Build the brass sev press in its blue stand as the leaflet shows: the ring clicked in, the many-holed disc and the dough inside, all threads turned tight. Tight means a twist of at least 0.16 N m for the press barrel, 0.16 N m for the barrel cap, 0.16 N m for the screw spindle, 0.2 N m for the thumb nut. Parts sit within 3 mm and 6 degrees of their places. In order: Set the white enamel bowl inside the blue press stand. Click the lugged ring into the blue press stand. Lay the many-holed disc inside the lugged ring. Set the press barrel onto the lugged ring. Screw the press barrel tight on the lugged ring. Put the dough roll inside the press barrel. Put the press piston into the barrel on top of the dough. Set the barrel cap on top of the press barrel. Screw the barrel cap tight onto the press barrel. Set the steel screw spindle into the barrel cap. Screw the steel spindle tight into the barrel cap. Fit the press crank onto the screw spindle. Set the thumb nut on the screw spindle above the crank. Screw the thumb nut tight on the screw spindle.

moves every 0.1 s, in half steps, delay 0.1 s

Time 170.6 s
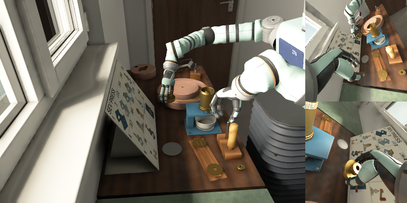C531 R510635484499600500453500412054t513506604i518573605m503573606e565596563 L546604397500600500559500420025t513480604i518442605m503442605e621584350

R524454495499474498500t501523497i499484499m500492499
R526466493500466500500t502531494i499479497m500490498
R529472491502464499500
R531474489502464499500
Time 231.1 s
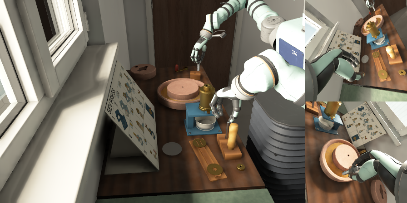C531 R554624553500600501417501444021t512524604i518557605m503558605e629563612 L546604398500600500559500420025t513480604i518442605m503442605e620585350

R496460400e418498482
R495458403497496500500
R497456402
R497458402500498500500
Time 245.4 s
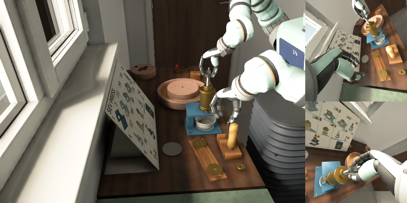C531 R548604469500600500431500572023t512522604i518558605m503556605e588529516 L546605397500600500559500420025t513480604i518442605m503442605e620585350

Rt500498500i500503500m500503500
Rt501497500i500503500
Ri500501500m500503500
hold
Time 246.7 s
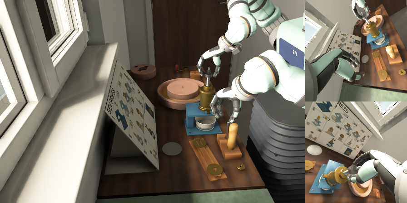C531 R548604468500600501405500531032t512517604i518562605m504562605e583530527 L546604397500600500559500420025t513480604i518442605m503442605e620585350

R501498504499390498500
R500496503498390501500
R500496503497392500500
R503498503499390498500
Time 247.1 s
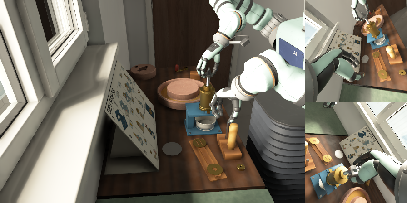C531 R548604468500600501413500451032t512517604i518562605m504562605e572545551 L545605397500600500560500420025t513480604i518442605m503442605e620585350

R501498504499390498500
R500498503499392498500
R498498501499392498500
R500500500499390498500
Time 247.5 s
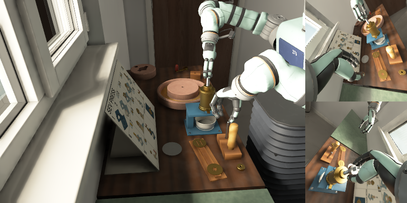C531 R548604469499600502477501403032t512517604i518562605m504562605e567563563 L546604397500600500560500420025t513480604i518442605m503442605e621585350

R503498500499390496500t500502500i500497500m500498500
R504498502500396497500t500505500i500495500m500495500
R504498502499406498500
R503496500499442498500t500504500i500496500m500496500
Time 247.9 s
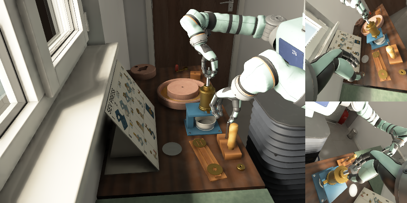C531 R548604469499600500553501415026t513520604i518559605m504559605e562576554 L545605397500600500559500420025t513480604i518442605m503442605e620585350

R503496500500484497500t501508498i499494498m500498499
R504498502502526499500t502521493i499486496m500495498
R505498503500558500500t503530488i499481493m500492497
R504496505500584500500t504527489i499483494m500493497
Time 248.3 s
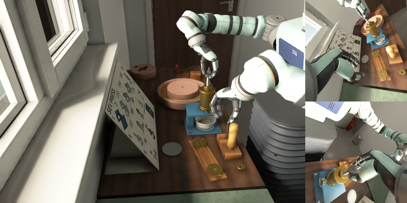C531 R548604469500600500555501416021t512523604i518557605m504556604e562577550 L545605397500600500559500420025t513480604i518442605m503442605e620584350

R504496502500600500500i499482494m500492497
R504496502498608501500t505523492i499483495m500493498
R504498502498610501500t504521493i499485496m500494498
R504498499498610501500t504518494i499487496m500495498
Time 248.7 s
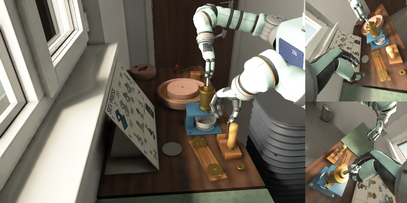C531 R548605469499600501482501402020t511523604i518557605m503555604e565569562 L546604397500600500559500420025t513480604i518442605m503442605e621585350

R504498499497608500500t504515496i499489497m501497499
R503498500497610500500t505512497i499491498m501498500
R503498500500610500500t505510498i499493499
R503498500501610502500t505510498
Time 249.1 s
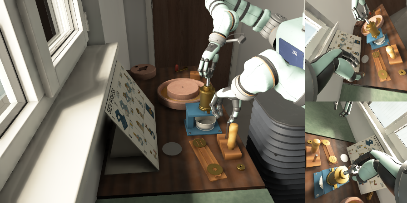C531 R548605469501600500416500446022t511523604i518557605m504556605e571550558 L546604398500600500559500420025t513480604i518442605m503442605e620585350

R503498500501610502500t504509498i499493498m500498499e545418384
R503498500501612502500t504508498i500494498
R503498500501610502500
R502498499501606502500t503509498i500493498
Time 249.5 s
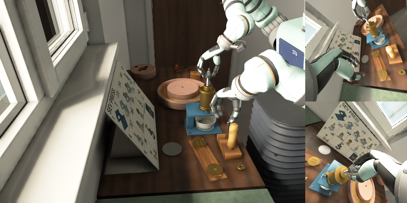C531 R548605469501600499403501525022t512522604i518557605m504556605e580533535 L546604397500600500559500420025t513480604i518442605m503442605e620585350

R502496499503594500500t503508498i499494499
R503496500501556502500t501503500i500498500m500499500
R501498502501520502500t500499500i500501500m500501500
Rt500498500i500501500m500501500
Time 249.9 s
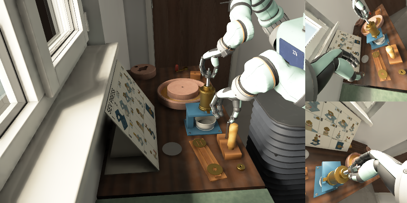C531 R548605469500600500430500572023t511522604i518558606m503557605e588529516 L546605397500600500559500420025t513480604i518442605m503442605e620585350

Rt501498500i500502500m500502500
Rt501498500i500503500m500503500
Rt501497500i500503500m500503500
hold
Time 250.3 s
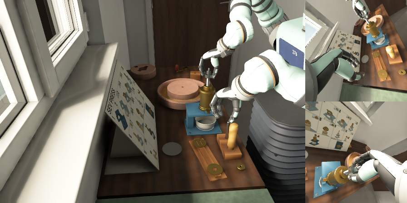C531 R548605469500600500431500572028t512519604i518561606m503559605e589529515 L546605397500600500559500420025t513480604i518442605m503442605e620585350

R503496503m500502500
hold
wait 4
R503496503500472500500
R503496503500440500500t501499500
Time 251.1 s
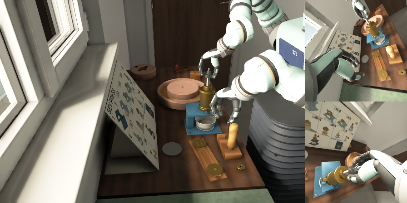C531 R548605469500600500431500572032t512517604i518562606m503562605e589529515 L546604397500600500559500420025t513480604i518442605m503442605e620585350

R503498503500416500500e454518585
R503498503500400500500
R501498504499394498500
R501498504499392498500
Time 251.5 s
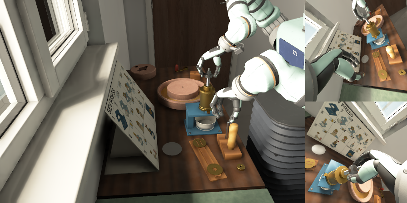C531 R548605469500600501402500521033t513517604i518562606m503562605e581532532 L546604397500600500559500420025t513480604i518442605m503442605e620585350

R501498502497390500500
R501498502497390500500
R501498504499392498500
R501498504499392498500
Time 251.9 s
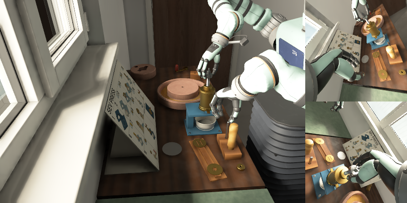C531 R548605468500600501419500442033t513517604i518562606m503562605e571549556 L546604397500600500560500420025t513480604i518442605m503442605e620585350

R500498503499390498500
R498498501499390498500
R500498500499390498500
R503498500499392498500t500502500i500496500m500498500
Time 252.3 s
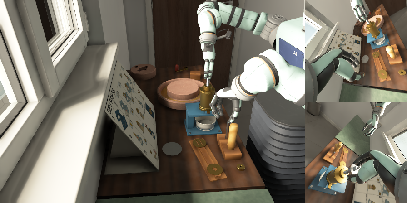C531 R548605469499600501487501401033t513517604i518562606m503562605e566566563 L546604397500600500560500420025t513480604i518442605m503442605e620585350

R503498500500396497500t500505500i500494500m500496500
R504498499500406497500m500496500
R504496499499442498500t500504500i500499499m500496500
R504496502499484498500t500502500i499496499m500500501
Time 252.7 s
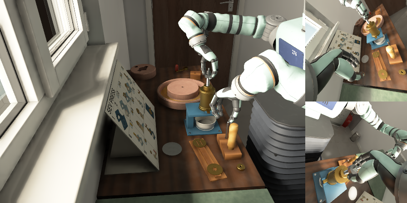C531 R548605469499600500560501420026t513520604i518558606m503558605e562576550 L546605397500600500559500420025t513480604i518442605m503442605e620585350

R504498505502526499500t501514496i499489497m500497499
R504498505502558499500t501518495i499487497m500496498
R503498503500584500500t502518495i500487497
R501496502500600500500t503518494i499486496m500496498
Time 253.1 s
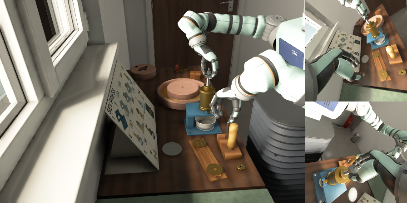C531 R548605469500600501549501413022t512522604i518557605m503556605e562576553 L546604397500600500559500420025t513480604i518442605m503442605e620585350

R503496500498608501500t504520493i499485495
R504498502498610501500t504522493i499483495m500494499
R504498502497610500500
R503498500497610500500t504520493i499484495m501495499
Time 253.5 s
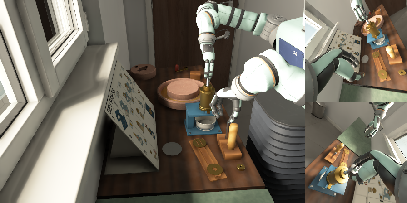C531 R548605469500600501472501404021t512523604i518556605m503555604e567564563 L546604397500600500559500420025t513480604i518442605m503442605e621585350

R503498500500610500500t504517495i498487496m501496499
R503498500500610500500t505512497i498490497m500498499
R503498500500610503500t505509498i499492498m500499500e537412399
R503498500501610502500t504507499i500493499
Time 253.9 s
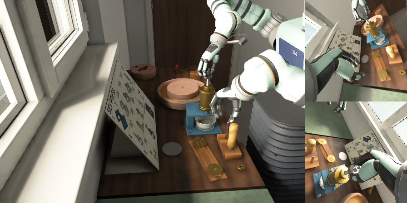C531 R548605469501600500411501455021t511522604i518556606m503555605e572545553 L546604397500600500559500420025t513480604i518442605m503442605e620585350

R503498500501610502500t504506499i500494499m501500500
R503498500501610502500
R503498500503606500500t503505499i499495499
R503498500503594500500t502504499i499496499
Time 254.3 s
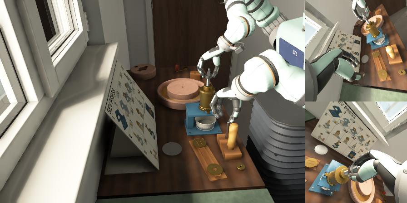C531 R548605469500600499406501535023t512521604i518557606m504556605e583530528 L546604397500600500559500420025t513480604i518442605m503442605e620585350

R503498500501558502500t501501500i500499500
Rt500499500i501500500m499500500
Ri500501500m500501500
Rt500498500i500502500m500502500
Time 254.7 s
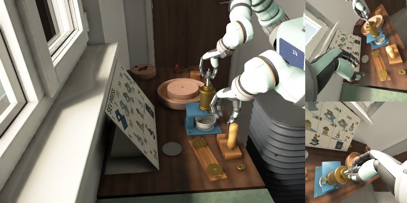C531 R548605469500600500431500572024t512521605i518558606m504557605e589529515 L546605397500600500559500420025t513480604i518442605m503442605e620585350

Rt500497500i500503500m500503500
Rt500496500i500506499m500504500
Rt500497500i500504499
Ri499502499
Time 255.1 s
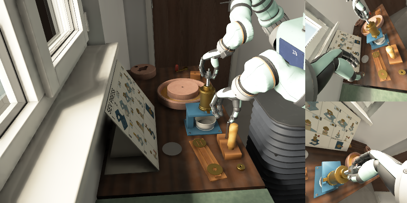C531 R548606468500600500431500572030t512518604i519561606m504560605e589529515 L546605397500600500559500420025t513480604i518442605m503442605e620585350

Ri499499500
Rt501500500
hold
R503496503500496500500
R503496503500472500500
